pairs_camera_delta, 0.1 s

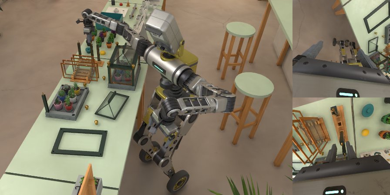R -429 -439 2152, -4 75 66, 12 -65 75, 30. L 55 160 1240, -19 59 79, -58 -71 40, 110. Base. Camera 1315, 4 -75 -66

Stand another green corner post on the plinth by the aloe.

R: position x=+1 y=+1 z=+1 rotation rx=-0.2 ry=+0.5 rz=+0.2
